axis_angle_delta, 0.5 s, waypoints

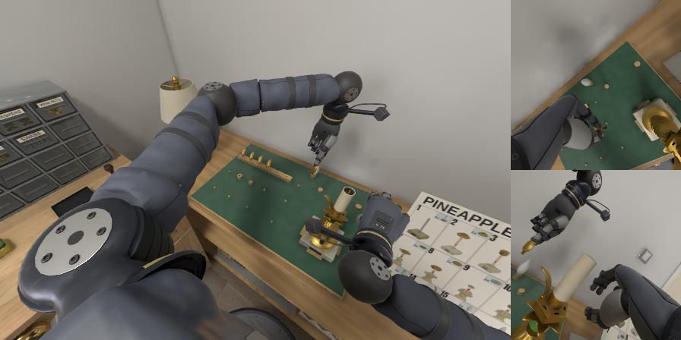R 490 -18 211, 64 -1 -76, 76 -1 64, 30, tips 15 24 125, 24 69 125, 6 69 125, -10 40 67, -21 39 60. L 565 163 222, -61 -1 -79, -79 -14 60, 0, tips 15 -38 125, 16 -54 126, 7 -43 72, -10 -40 63, -22 -39 58. Base. Camera 113 51 610, 55 44 -71, 63 -78 0

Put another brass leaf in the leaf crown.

right position: 0.0 0.0 0.0; gripper: 2.9; thumb: 0.0 0.0 0.0; index: 0.0 0.0 0.0; middle: 0.0 0.0 0.0; ring: 0.0 0.0 0.0; little: 0.0 0.0 0.0
left position: -4.8 -8.4 3.9; rotation: -0.05 0.73 0.68 2.4; thumb: 0.0 -0.3 -0.1; index: 0.0 0.2 0.0; middle: 0.0 0.0 0.0; ring: 0.0 0.0 0.0; little: 0.0 0.0 0.0
base: 0.0 0.0 0.0
